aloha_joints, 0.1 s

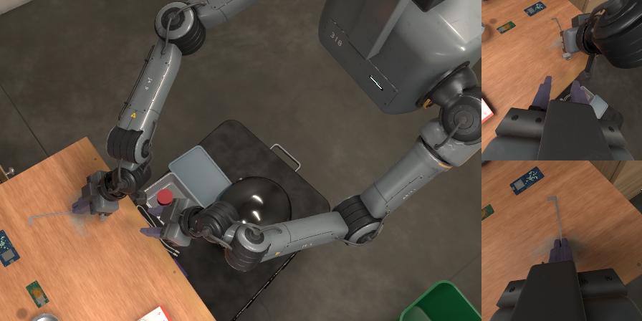R joints 66 15 -84 52 -44 -49 131, 724 -176 18, 58 -27 -76, -42 -91 0, 2. L joints 33 4 -19 81 -62 -48 36, 615 -22 107, 43 -57 -70, -80 -60 0, 40. Torso joints 362. Camera 815 328 1361, -34 -26 -91, -79 60 12
[0.572, 0.066, -0.334, 1.408, -1.090, -0.838, 0.626, 0.43, 1.156, 0.257, -1.473, 0.905, -0.770, -0.853, 2.286, 0.02, 0.362]

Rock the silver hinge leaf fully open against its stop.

[0.572, 0.066, -0.335, 1.408, -1.088, -0.838, 0.625, 0.43, 1.170, 0.282, -1.518, 0.962, -0.742, -0.797, 2.226, 0.00, 0.362]
